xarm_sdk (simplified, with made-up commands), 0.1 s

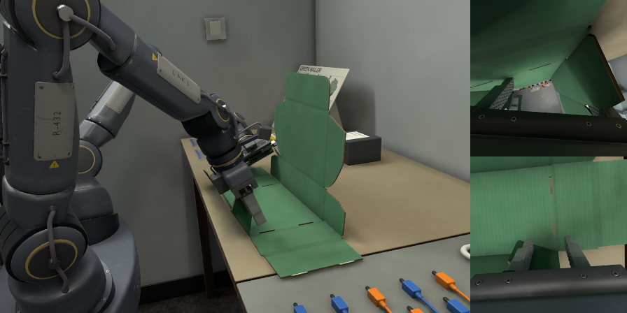R 427 -116 846, 36 0 -93, -1 -100 0, 50. L 538 103 838, 18 -88 -44, 93 0 37, 110. Base. Camera 233 -767 1173, 23 93 -29, 96 -26 -8
right.set_servo_cartesian([427.3, -115.6, 846.0, -179.9, -21.3, -0.3])
right.set_gripper_position(386)
left.set_servo_cartesian([538.5, 102.9, 838.0, 139.9, 54.6, 55.4])
left.set_gripper_position(849)
base.move(0.0, 0.0, 0.0)

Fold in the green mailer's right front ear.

right.set_servo_cartesian([443.6, -146.4, 857.1, -179.7, -20.7, -0.4])
left.set_servo_cartesian([539.3, 103.3, 830.2, 139.0, 53.2, 55.1])
left.set_gripper_position(850)
base.move(-0.1, 0.0, 0.0)
